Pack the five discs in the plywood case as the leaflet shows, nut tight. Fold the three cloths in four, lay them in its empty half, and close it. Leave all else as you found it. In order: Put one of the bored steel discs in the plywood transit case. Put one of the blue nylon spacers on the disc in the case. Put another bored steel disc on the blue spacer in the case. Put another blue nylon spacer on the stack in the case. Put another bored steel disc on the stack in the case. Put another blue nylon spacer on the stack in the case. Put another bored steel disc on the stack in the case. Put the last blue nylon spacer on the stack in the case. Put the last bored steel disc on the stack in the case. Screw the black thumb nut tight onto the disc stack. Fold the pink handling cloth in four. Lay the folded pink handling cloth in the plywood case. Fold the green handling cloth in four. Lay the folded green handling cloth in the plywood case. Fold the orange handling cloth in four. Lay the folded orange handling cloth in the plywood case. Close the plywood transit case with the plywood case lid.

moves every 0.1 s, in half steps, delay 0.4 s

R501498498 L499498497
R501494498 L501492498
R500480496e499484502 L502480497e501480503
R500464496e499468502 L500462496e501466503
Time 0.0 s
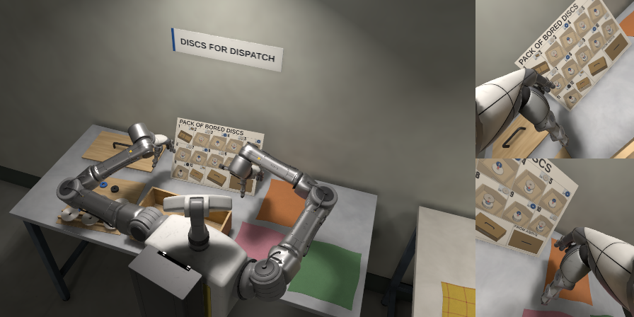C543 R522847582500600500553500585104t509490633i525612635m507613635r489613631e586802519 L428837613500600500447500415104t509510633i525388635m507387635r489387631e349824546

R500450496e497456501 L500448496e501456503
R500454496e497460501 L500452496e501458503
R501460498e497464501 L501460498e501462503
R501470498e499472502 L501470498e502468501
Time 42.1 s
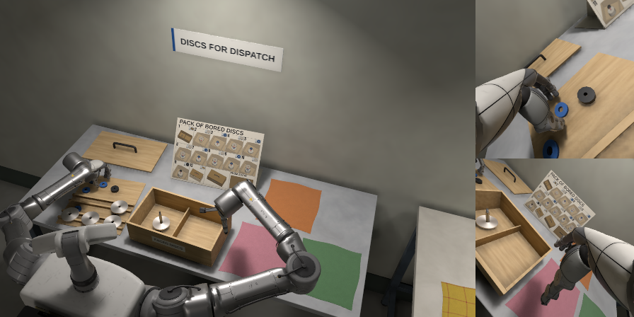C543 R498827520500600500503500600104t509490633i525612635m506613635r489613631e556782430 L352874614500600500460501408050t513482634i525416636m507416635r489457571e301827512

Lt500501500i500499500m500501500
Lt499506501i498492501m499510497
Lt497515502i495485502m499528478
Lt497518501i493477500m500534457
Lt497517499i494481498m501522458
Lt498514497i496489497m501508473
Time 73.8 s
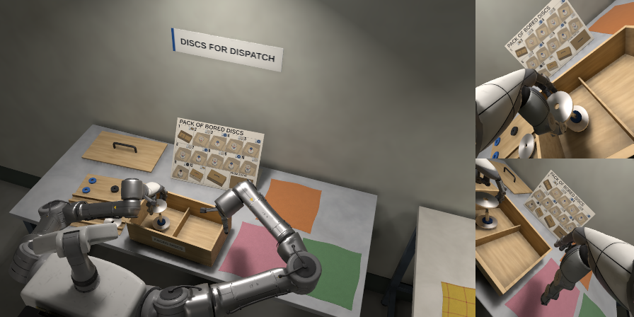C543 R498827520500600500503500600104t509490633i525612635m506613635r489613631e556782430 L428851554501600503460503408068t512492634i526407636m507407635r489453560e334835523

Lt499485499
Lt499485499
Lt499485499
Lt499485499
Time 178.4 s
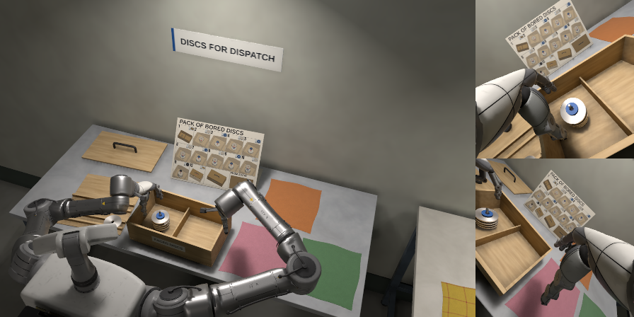C543 R498827520500600500503500600104t509490633i525612635m506613635r489613631e556782430 L418848554510599497460502408088t510500634i526397635m507395635r489457571e319829522

L416524502503494506500
L416536502501492503500
L418542502499490502500
L423546502500490500500
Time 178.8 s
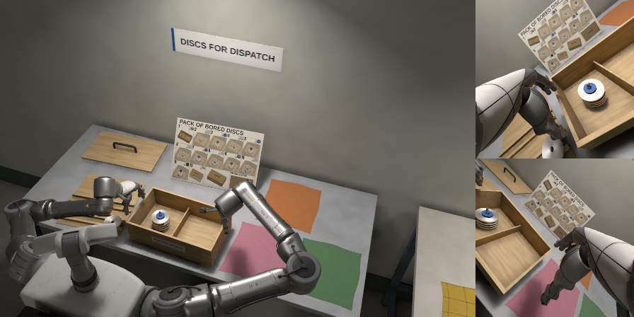C543 R498827520500600500503500600104t509490633i525612635m506613635r489613631e556782430 L399849554503600503461504408087t510500634i525398635m507397635r489457571e303824515

L436554503500492500500
L453564501500494500500
L472572500
L489574498
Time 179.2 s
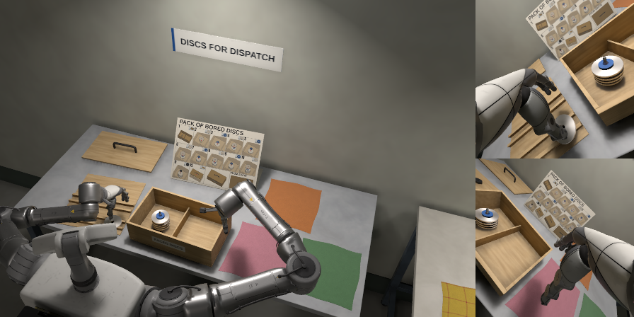C543 R498827520500600500503500600104t509490633i525612635m506613635r489613631e556782430 L382857555501600503467503406087t510501634i525398635m507397635r489457571e288823504

L497562498e505530487
L499542497
L499520497
hold
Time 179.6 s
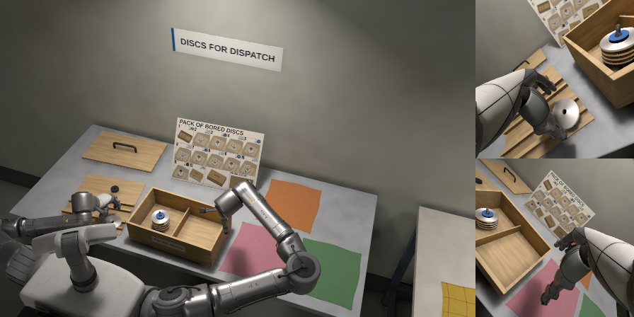C543 R498827520500600500503500600104t509490633i525612635m506613635r489613631e556782430 L375872555501600503469503405087t510501634i525398635m507397635r489457571e284829496

hold
hold
hold
L501498498
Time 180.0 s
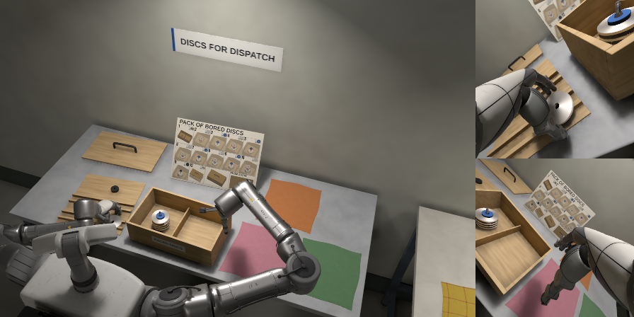C543 R498827520500600500503500600104t509490633i525612635m506613635r489613631e556782430 L375878555501600503470503405087t510501634i525398635m507397635r489457571e284832494

hold
L501498498
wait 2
L501500498t500498500i500502500m500502500
L501500498502500501500t501495500i500506500m500505500
Lt501492500i500509500m500508500
Lt502490500i500510500m500510500
Lt502490500i500506500m500506500
Lt500501500i500501500m500505500
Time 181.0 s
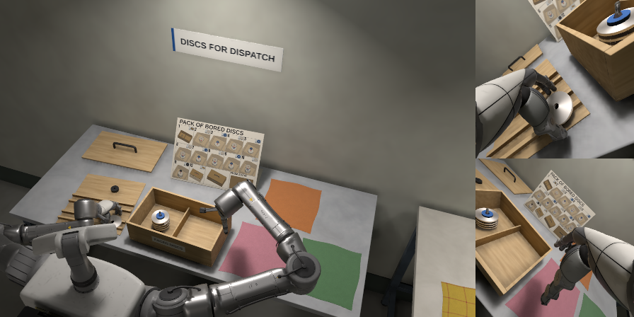C543 R498827520500600500503500600104t509490633i525612635m506613635r489613631e556782430 L376878555501600503470503405085t510500634i525399635m507399635r489457571e285832494

Lt500496500i500503500m500502500
Lt500490500i500506500m500504499r500500497
Lt501483500i499508500m500506499
Lt501484499r500500497
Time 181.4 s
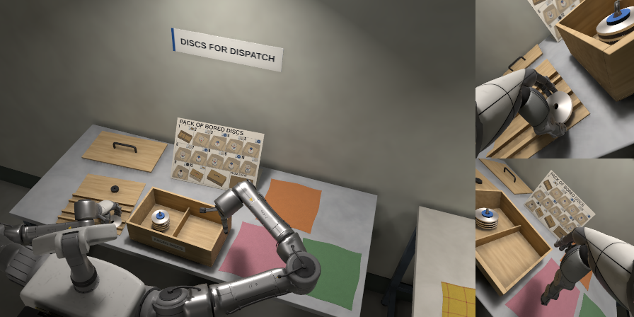C543 R498827520500600500503500600104t509490633i525612635m506613635r489613631e556782430 L376878555501600504470504405070t511494634i526407635m506407635r489457571e285832494

Lt501484499i499508500m500507499r500500497
Lt501484499r500500497
Lt501484499r500500497
Lt501484499r500499497
Lt501484499r500499497
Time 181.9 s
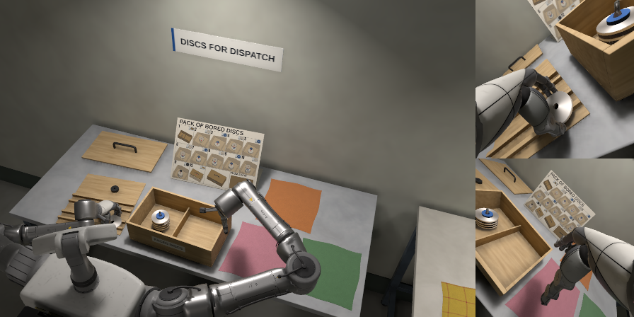C543 R498827520500600500503500600104t509490633i525612635m506613635r489613631e556782430 L375878555501600504470504405068t512492634i526408635m506408635r489456567e285832494

Lt500485499r500499497
Lt500485499r500499498
Lt500484499r500499498
Lt500484499r500499499
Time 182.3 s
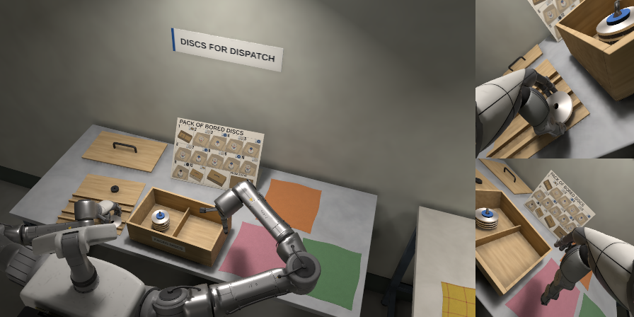C543 R498827520500600500503500600104t509490633i525612635m506613635r489613631e556782430 L376878555501600504470504405067t512492634i526408635m506408635r489456563e285832494

L501496498t500484499r500499499
L501492498t500484499
L499490497t500484499
L498488499t500485499
L498486499t500485499
L500484500t500484499
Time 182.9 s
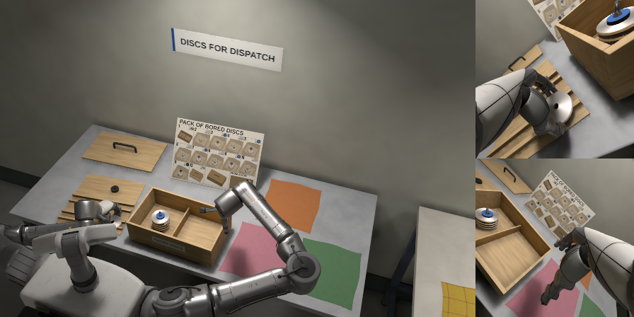C543 R498827520500600500503500600104t509490633i525612635m506613635r489613631e556782430 L376878555501600504470504405068t512492634i526408635m506408635r489454560e285832495

L499482497t500484499
L499478497t500484499
L499472497t500485499
L501464498t500485499
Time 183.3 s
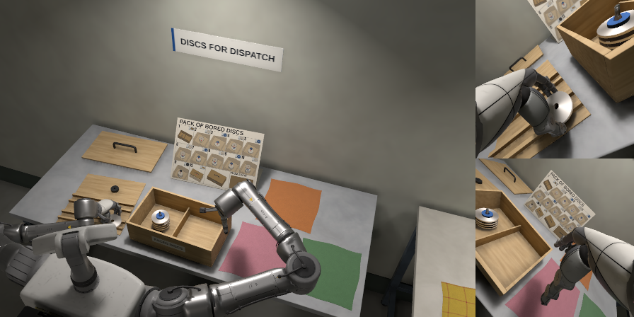C543 R498827520500600500503500600104t509490633i525612635m506613635r489613631e556782430 L376876555501600504470504405068t512492634i526408635m506408635r489454560e284831495

L504448498500502500500t500484499
L508432498500504500500t500484499
L516424496499508502500t500484499
L524424495497510501500t500485499
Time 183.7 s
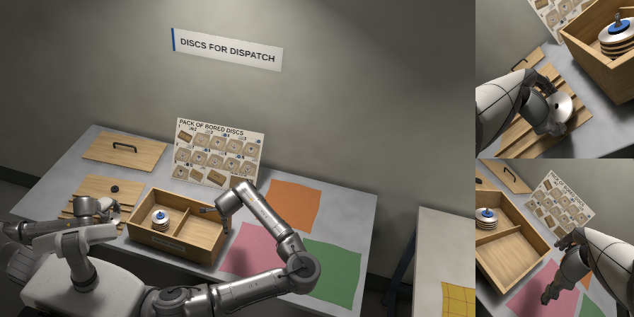C543 R498827520500600500503500600104t509490633i525612635m506613635r489613631e556782430 L375872555501600504470504405068t512492634i526408635m506408635r489454560e284828496

L531432495498512499500t500485499
L540442495500510500500t500484499e525476537
L554460494500506500500t500484499
L565474496t500485499
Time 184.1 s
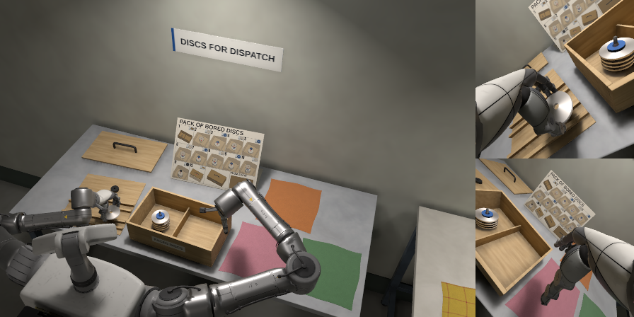C543 R498827520500600500503500600104t509490633i525612635m506613635r489613631e556782430 L378858555501600503466503406067t512492634i526408635m506408635r489454560e285821502

L574488496t500485499
L578494496t500485499
L583496497t500485499
L581496496t500484499
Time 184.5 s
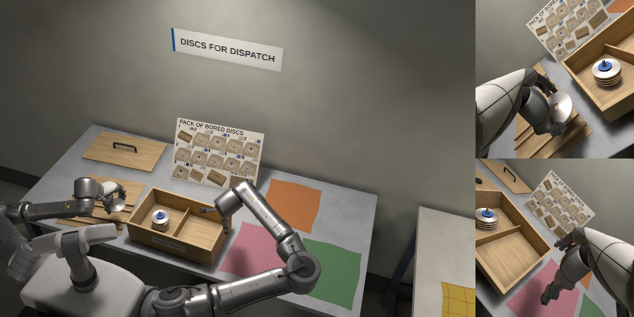C543 R498827520500600500503500600104t509490633i525612635m506613635r489613631e556782430 L388848554501600503460503408067t512492634i526408635m506408635r489454560e294819511

L581496496t500485499
L581496496t500485499
L579498495t500485499
L575500494t500485499e575504522
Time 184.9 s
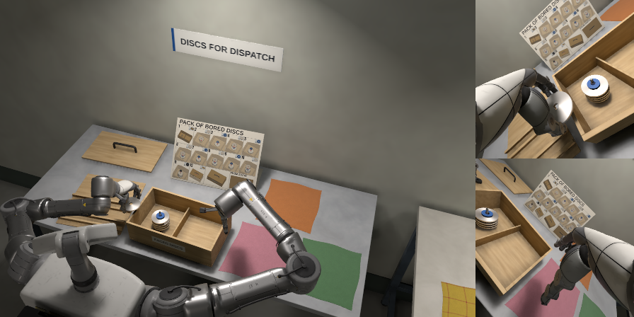C543 R498827520500600500503500600104t509490633i525612635m506613635r489613631e556782430 L405847554501600502460503408067t512492634i526408635m506408635r489454560e311824520

L558516496t500485499
L536530498t500485499
L515536497t500485499
L502530497t500485499
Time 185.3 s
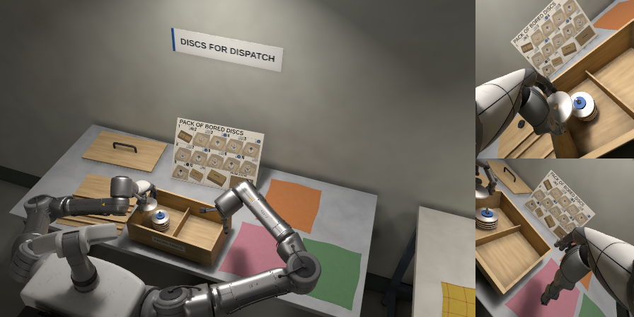C543 R498827520500600500503500600104t509490633i525612635m506613635r489613631e556782430 L422847554501600502460502408067t512492634i526408635m506408635r489454560e328826526

L496518500t500485499
Lt500485499
Lt500485499
Lt500485499
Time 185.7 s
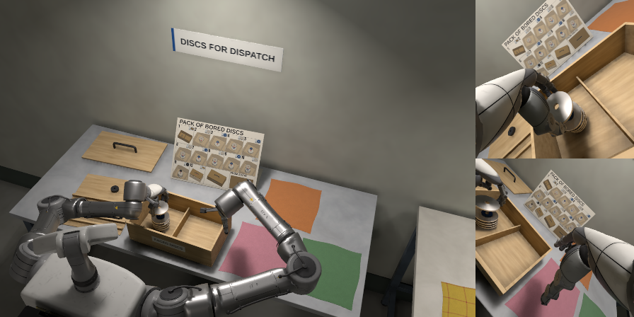C543 R498827520500600500503500600104t509490633i525612635m506613635r489613631e556782430 L429854554501600503460503408067t512492634i526408635m506408635r489454560e333830526

Lt500485499
Lt500485499
Lt499485499
Lt499485499
L497496498t499485499
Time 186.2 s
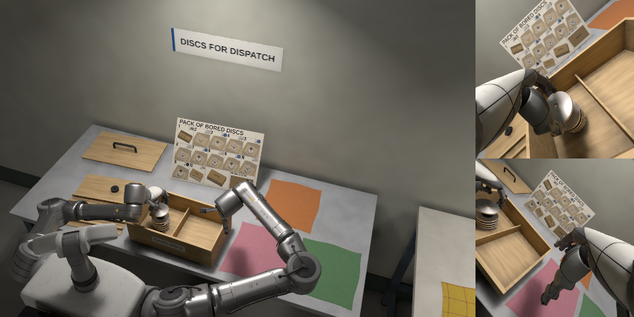C543 R498827520500600500503500600104t509490633i525612635m506613635r489613631e556782430 L429856554501600503460503408067t512492634i526408635m506408635r489454560e332831525

Lt499485499
Lt499485499
Lt499485499
Lt499485499
Lt499485499
L498498496t499485499
L498500496t499485499
L497502498t499485499
L498506499t499485499
L499508497501502498500t499485499
L498508496t499485499
L497506498t499485499
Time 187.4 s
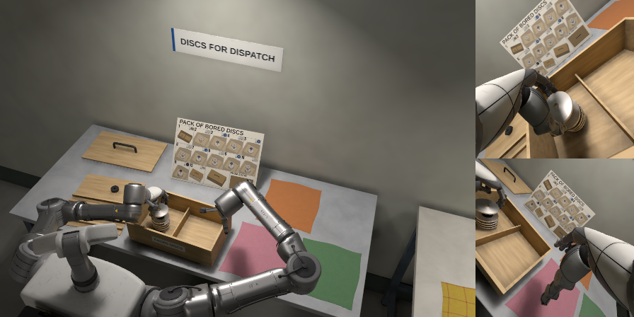C543 R498827520500600500503500600104t509490633i525612635m506613635r489613631e556782430 L429856554501600503460503408067t512492634i526408635m506408635r489454560e332831525

L498506499t499485499
L499508497t499485499
L499508497t499485499
L498508499t499485499
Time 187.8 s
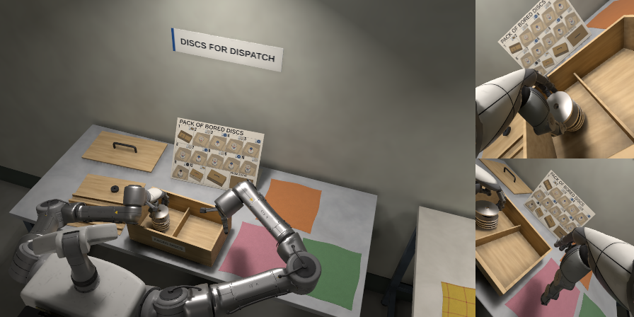C543 R498827520500600500503500600104t509490633i525612635m506613635r489613631e556782430 L428858554502600503459503409067t512492634i526408635m506408635r489454560e331832524

L498508499t499485499
L497508498t499485499
L497508498t499485499
L498506499t499485499
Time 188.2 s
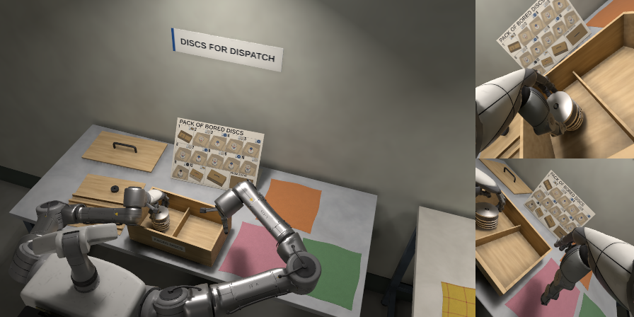C543 R498827520500600500503500600104t509490633i525612635m506613635r489613631e556782430 L429860554502600503459504409067t512492634i526408635m506408635r489454560e331833523

L498504499t499485499m501507499
Lt499485499
Lt499485499
L499498497t499485499
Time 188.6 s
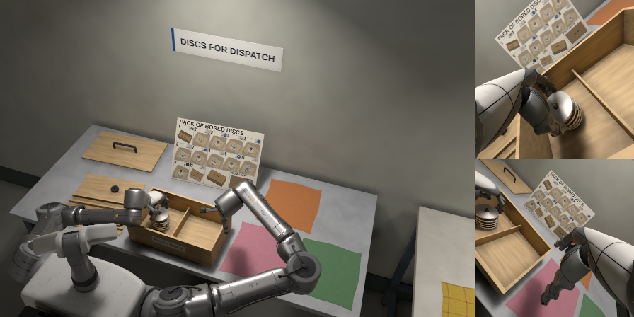C543 R498827520500600500503500600104t509490633i525612635m506613635r489613631e556782430 L428863554502600503459504409067t512492634i526408635m506408635r489454560e330835523

Lt499485499
Lt499485499
Lt499485499
Lt499485499
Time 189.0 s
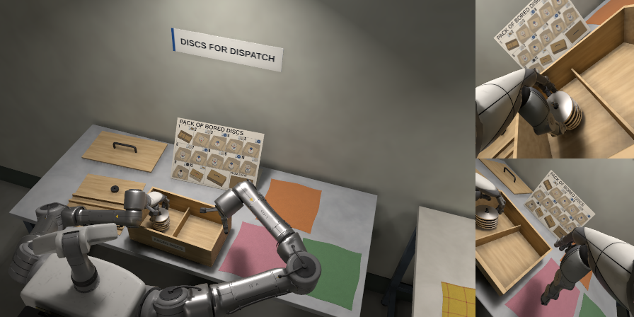C543 R498827520500600500503500600104t509490633i525612635m506613635r489613631e556782430 L428863554502600503459504409068t512492634i526408635m507408635r489454560e330835522

L498498499t499492500i499504500m500503500
Lt500501500i500501500m500501500
Li500499500m500499500
Li500499500
Lt500499500i500499500m500499500
Lt500501500i500498500m500498500
Lt499505500i500495500m500495500r500500501
Lt499507500i500493500m500493500r500502505
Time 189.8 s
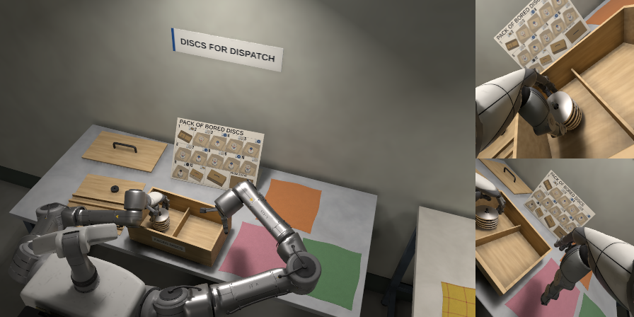C543 R498827520500600500503500600104t509490633i525612635m506613635r489613631e556782430 L429863554502600503459504409071t511494634i526407635m507406635r489454560e330835522

Lt499504500r500501506
Lr500501506
Lr500501506
hold
Lr500501503
hold
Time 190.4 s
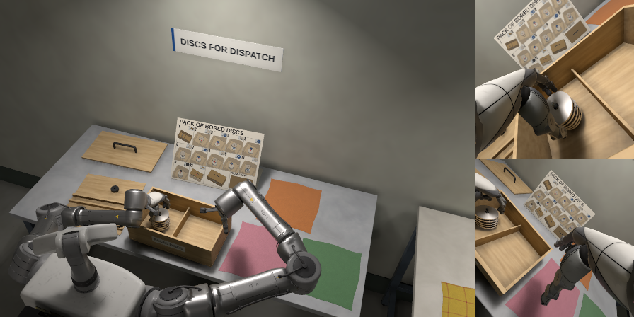C543 R498827520500600500503500600104t509490633i525612635m506613635r489613631e556782430 L429863554502600503459504409084t510500634i526400635m507399635r489455565e330835522

L498482499
L498456499e507474516
L498434499e510462522
L499428497e513462521
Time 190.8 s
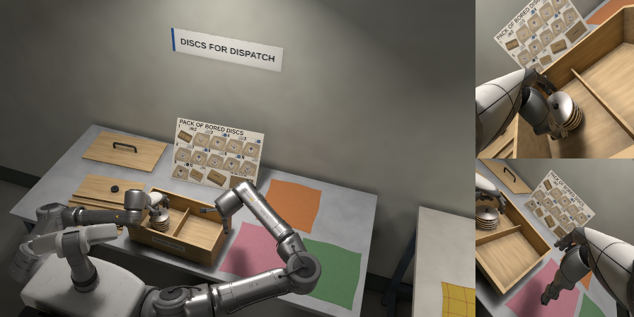C543 R498827520500600500503500600104t509490633i525612635m506613635r489613631e556782430 L429863554502600503459504409084t510500634i526399635m507399635r489457571e330835522

L499442497
L499470497
hold
hold
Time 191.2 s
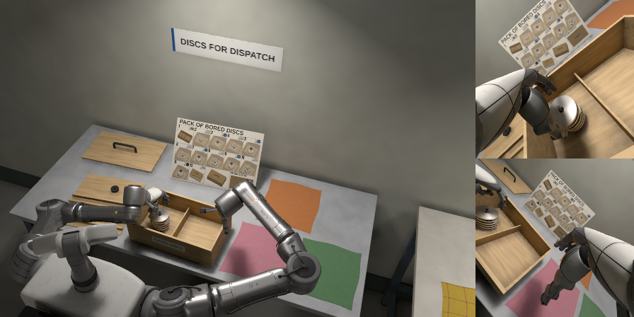C543 R498827520500600500503500600104t509490633i525612635m506613635r489613631e556782430 L429854554502600503460504409084t510500634i526399635m507399635r489457571e332829526

hold
Lt500501500i498498500m499506499
Lt499504500i495494500m498528490
Lt499508500i493491500m498544472
Lt499509499i493492499m500543457
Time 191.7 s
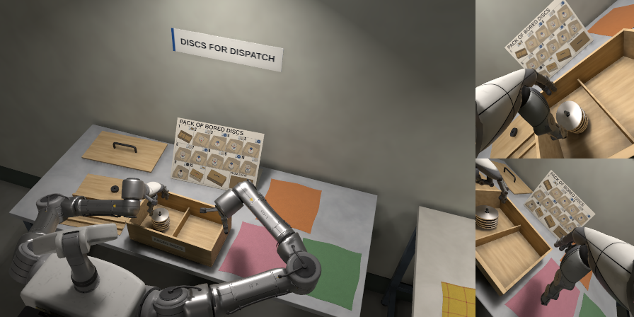C543 R498827520500600500503500600104t509490633i525612635m506613635r489613631e556782430 L429848554502600503459504409084t510500634i526399635m507399635r489457571e332827527

Li495495499m502524458
hold
Lm500501491
Lm500500497
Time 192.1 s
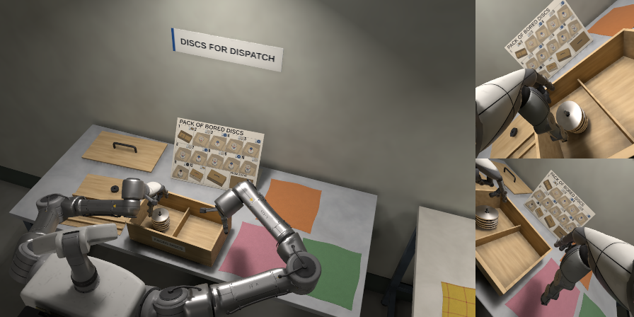C543 R498827520500600500503500600104t509490633i525612635m506613635r489613631e556782430 L429848554502600503459504409074t509508634i519389635m505445606r489457571e332827527

L496498500t501495501i500502501
L486498508500498500500t501492501i500505501
L471498518t502490501i500508501
L452496535499496502500t502490500i500510500
L436494547499496502500t502490500i500510500
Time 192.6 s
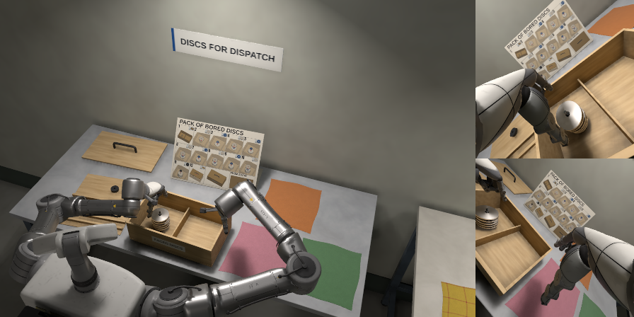C543 R498827520500600500503500600104t509490633i525612635m506613635r489613631e556782430 L429848554502600503459504409072t509510633i516389635m506453581r489457571e332827527

L428494553497496501500t502490500i500509499
L424496556497494501500t502489500i500509500
L426500557497494501500t502491500i500510500e443476486
L428504558499496502500t500498500i500503500
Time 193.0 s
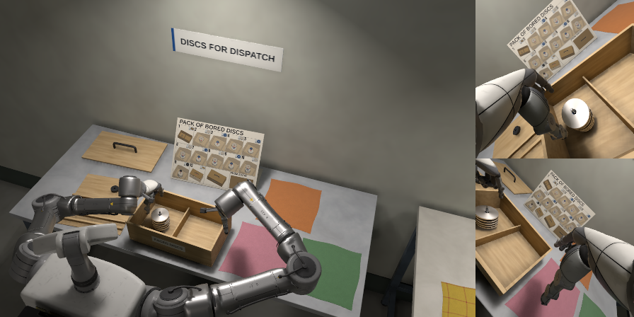C543 R498827520500600500503500600104t509490633i525612635m506613635r489613631e556782430 L421848559501600503461503408054t511497634i516401636m506453580r489457571e324825526

L427508559500494500500t500494499i500507499m500500498r500500498
L428514558500494500500t500501500i500502500m500501500r500500501
L431518560500494500500t500499500m500500501r500500501
L433522561502494501500t500498500i500505500m500500501r500500501
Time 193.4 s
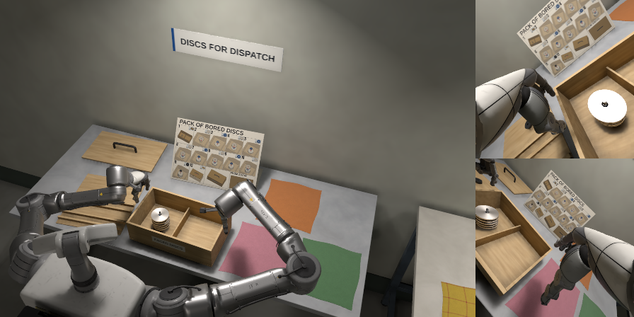C543 R498827520500600500503500600104t509490633i525612635m506613635r489613631e556782430 L406848571500600500465500407036t513485634i516413636m506453580r489457571e312820522

L433522561503494499500t500501500i499500500
L434524559503494499500t500500501i500499500
L433524561502494501500t500501500
L434526559500494500500
